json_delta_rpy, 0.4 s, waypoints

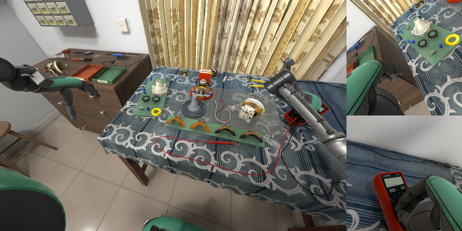R 672 -313 67, 38 -22 -90, -21 -97 15, 0, tips 16 45 122, 23 52 124, 5 50 123, -10 43 56, -22 42 51. L 400 451 171, 0 0 -100, -100 0 0, 96, tips 15 12 123, 21 -106 124, 4 -106 125, -13 -107 122, -28 -104 102. Base. Head 18 36. Camera 173 27 470, 63 25 -74, 30 -95 -6

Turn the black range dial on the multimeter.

{"right": {"position": {"x": -11.5, "y": 5.4, "z": 24.3}, "rotation": {"roll": 0.0, "pitch": 0.1, "yaw": 0.0}, "grip": 0.19, "thumb": {"thumb_x": -1.1, "thumb_y": -15.5, "thumb_z": 2.2}, "index": {"index_x": 0.8, "index_y": 10.9, "index_z": 1.1}, "middle": {"middle_x": 0.7, "middle_y": 13.7, "middle_z": 2.8}, "ring": {"ring_x": 0.1, "ring_y": -3.0, "ring_z": 9.2}, "little": {"little_x": 1.2, "little_y": -2.1, "little_z": 7.3}}, "left": {"position": {"x": 0.2, "y": -0.1, "z": -0.3}}, "base": {"forward": -0.1, "left": 0.1, "turn_left": 0.0}}
